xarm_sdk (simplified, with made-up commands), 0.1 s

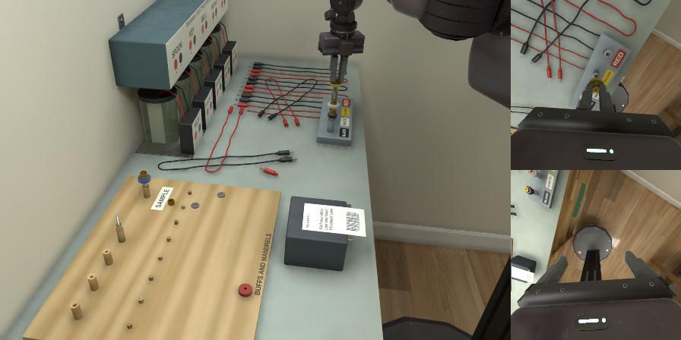R 300 -69 323, 0 0 -100, 0 -100 0, 110. L 574 98 129, 0 0 -100, -18 -98 0, 12. Base. Camera -436 731 635, 76 -30 -58, -36 -93 1
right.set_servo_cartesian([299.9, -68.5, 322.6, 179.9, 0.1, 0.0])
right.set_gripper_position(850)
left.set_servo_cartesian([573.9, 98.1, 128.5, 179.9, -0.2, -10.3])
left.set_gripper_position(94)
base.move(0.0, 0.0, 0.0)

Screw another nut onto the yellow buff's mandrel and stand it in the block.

right.set_servo_cartesian([300.1, -68.7, 322.5, 179.9, 0.1, 0.0])
left.set_servo_cartesian([573.1, 97.7, 124.7, 179.9, -0.2, -10.3])
left.set_gripper_position(0)
base.move(0.0, 0.1, 0.0)
